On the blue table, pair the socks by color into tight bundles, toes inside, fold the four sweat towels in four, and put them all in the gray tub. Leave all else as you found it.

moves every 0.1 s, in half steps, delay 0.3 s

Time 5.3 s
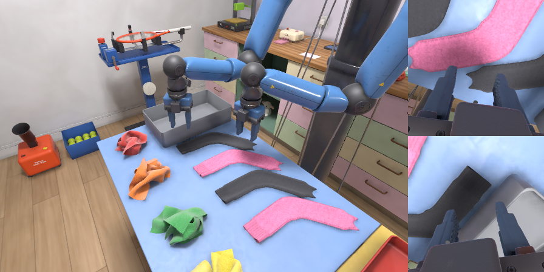C538 R476627425500600500400500510050e544581466 L537630413500600499426500567050e614587400

R501526499500470500500 L505522524500490500500
R503530500500470500495 L505526521500488500500
R504532499500470500500 L505528521500486500500
R504534499500470500500 L505530521500486500496
R504534501500470500500 L505530518501486501500
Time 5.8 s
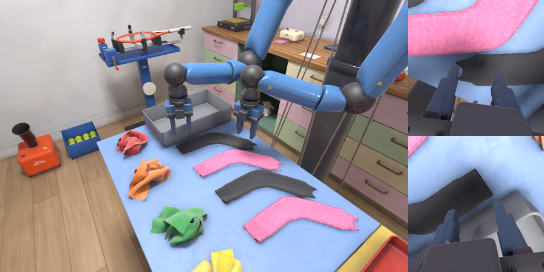C538 R477635424500600500403500478042e544582466 L539637421500600499419500558045e615587401

R504534501500472500496 L505530515501488501497
R503532500500474500500 L503528514500490500500
R503528500499476501500 L502524513500490500500
R501522501499482501500 L503520511500490500500
R501518501500486500500 L502516510500492500500
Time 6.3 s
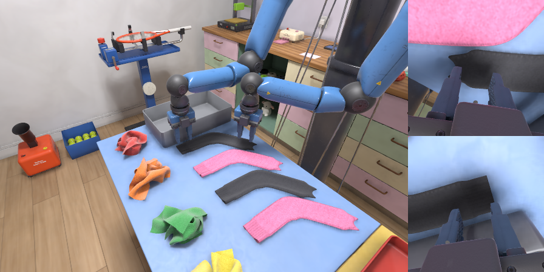C538 R478644424501600500411501454038e545582466 L539644426500600500413500549038e616587402

R500510500500492500500 L500508506
R500502500500498500497 L501502501500500500497
hold
hold
hold
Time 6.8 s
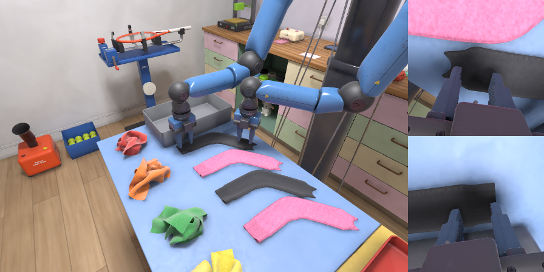C538 R478648424500600500417500444038e545582467 L540648428500600499410500544038e616587403

hold
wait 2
R500504500 L499504501
R500512500 L496512501
R500514500 L496514501
R500510500
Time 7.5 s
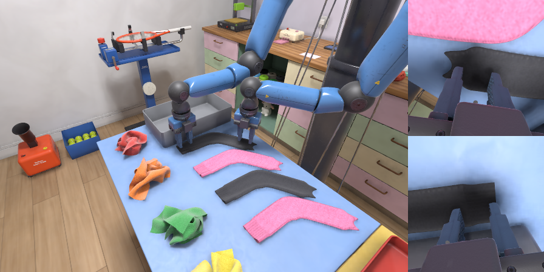C538 R478648424500600500417500445035e545582467 L540648428500600499410500544035e616587403

R500508500 L499502501
R501506499 L500502500
R501504499 L500504500
R500504500 L500504500
R500506500 L500504500
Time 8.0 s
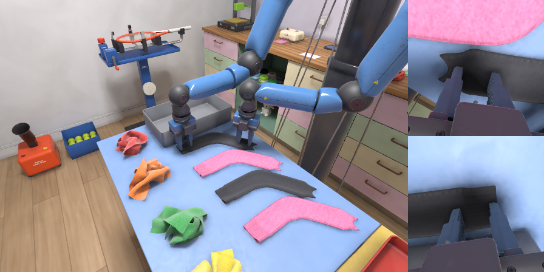C538 R478651424500600500417500445035e545582466 L539651428500600499410500544035e615587403

R500506500 L500504500
R500506500 L500504500
R500504500 L500504500
R501504501 L500504500
hold
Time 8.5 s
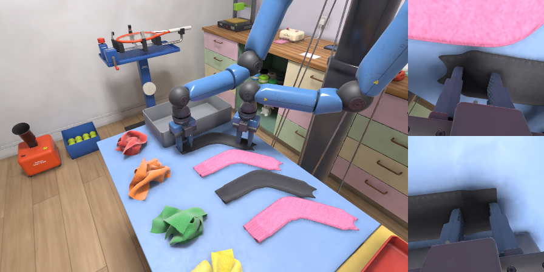C538 R478653424500600500417500445035e545582466 L539652428500600499410500544035e615586403

hold
L500500500
R501506501 L500502500
L500504500
L500506500
L500506500
hold
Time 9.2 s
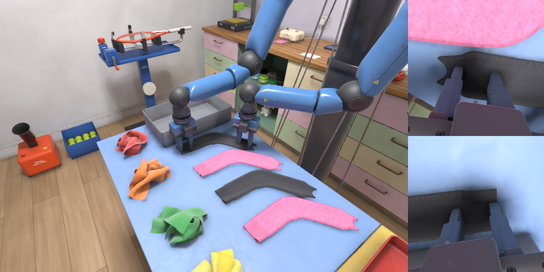C538 R478653424500600500417500445035e545582466 L539653428500600499410500544035e615586403

hold
hold
R501508501500500500494 L500504500501500499495
hold
R501506501
L500506500500500500500
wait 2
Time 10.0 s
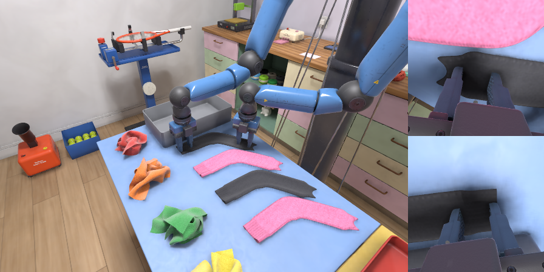C538 R478653424499600499417499445030e545582466 L539653428500600500410500544034e614586403

L500504500
R500508500
hold
hold
R501506501 L500506500
hold
hold
R501508501 L501504499
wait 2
L500506500
hold
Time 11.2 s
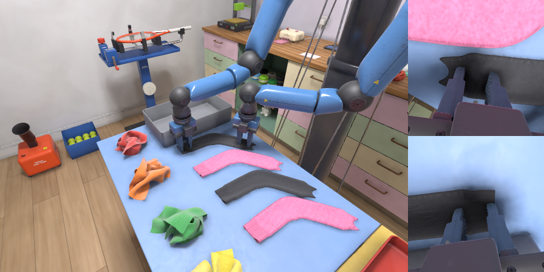C538 R478653424499600499417499445030e545582466 L539653428500600500410500544030e615586403

hold
L500504500
hold
hold
R501506501
hold
R500508500
hold
L500506500
hold
hold
R501506501
L500504500
R501508501
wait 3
L500506500
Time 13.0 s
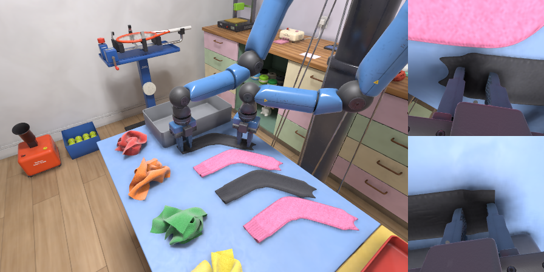C538 R478653424499600499417499445030e545582466 L539653428500600500410500544030e614586403

hold
hold
L500504500
hold
hold
L500506500
hold
hold
L500504500
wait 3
L500506500
hold
R501508501501498499494 L500504500500500500494
hold
hold
L500506500
hold
L501504499
hold
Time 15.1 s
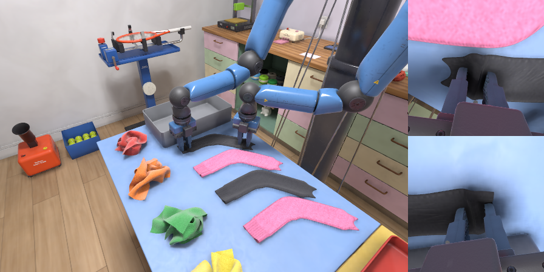C538 R478653424499600500417499444024e545582466 L539653428499600500410499544024e615586403

R501510501
R501508501 L501506499
hold
hold
hold
L501504499
hold
hold
hold
L501506499
hold
hold
hold
L501504499
hold
hold
L500506500
hold
hold
hold
L501504499
hold
hold
L501506499
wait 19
R501506501500502500494 L501506499501500499494
R501508501
R501508501501500499500 L501506499499500499494
L500506500499500499497
